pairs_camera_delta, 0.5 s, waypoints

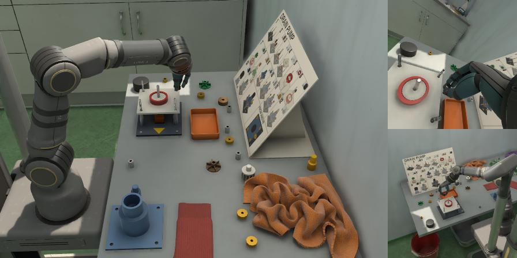R -46 -134 1258, -16 71 68, 40 -58 71, 12, tips 13 27 104, 18 51 105, 3 52 105. Base. Camera 809, -1 -77 -63

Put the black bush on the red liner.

position x=-58 y=-23 z=-29 rotation rx=+0.3 ry=+16.6 rz=+13.3 grip=-12 thumb thumb_x=+1 thumb_y=+11 thumb_z=-3 index index_x=+0 index_y=-8 index_z=-2 middle middle_x=+0 middle_y=-2 middle_z=-1 | base forward=+0 left=+0 turn_left=+0.0
